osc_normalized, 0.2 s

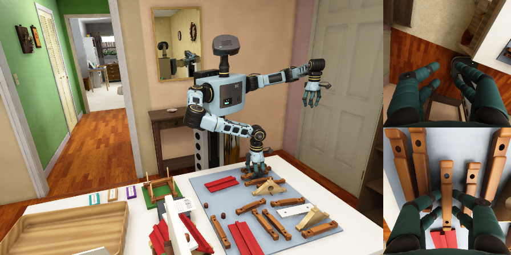R 468 -188 38, 0 0 -100, 94 -35 0, 13, tips 19 -15 129, 19 14 131, -19 14 131, -19 -15 130. L 465 296 302, 0 0 -100, 0 -100 0, 27, tips 19 22 131, 19 -22 131, -19 -22 131, -19 22 131. Base. Camera 1081 -997 674, -76 54 -36, 59 80 -5

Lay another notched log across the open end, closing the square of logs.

[-0.081, -0.199, 0.159, -0.001, 0.002, 0.014, 1.00, 0.000, 0.000, 0.000, 0.000, 0.000, 0.000, 0.000, 0.000, 0.000, 0.000, 0.000, 0.000, 0.000, 0.000, 0.000, 0.000, 0.000, 0.000, 0.52, 0.000, 0.000, 0.000, 0.000, 0.000, 0.000, 0.000, 0.000, 0.000, 0.000, 0.000, 0.000, 0.000, 0.000, 0.000]
